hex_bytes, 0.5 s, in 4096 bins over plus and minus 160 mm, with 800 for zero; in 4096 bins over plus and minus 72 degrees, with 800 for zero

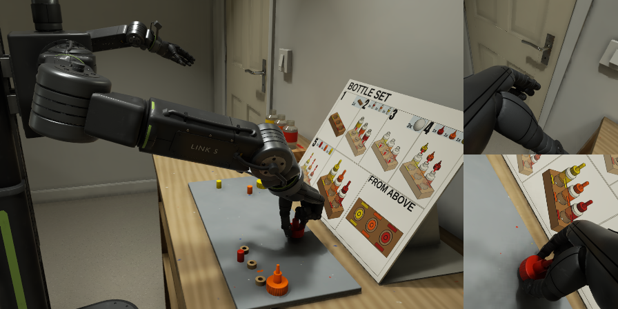R 120 372 652, 1 100 0, 75 0 66, 16, tips 13 20 105, 13 59 105, 6 36 59, -8 34 52, -17 33 47. L -168 152 1501, 74 61 -26, -33 0 -94, 81, tips 13 10 103, 18 -89 104, 3 -90 105, -11 -90 102, -24 -88 86. Base. Camera 406, 0 33 94, 100 0 0

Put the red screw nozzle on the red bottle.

B5EBDD617800800800FCF8008008008008008008008017D88027FF7DC7FA8007E67FD7FA802800800800000800800800800800800800800800800800800800800800800800800
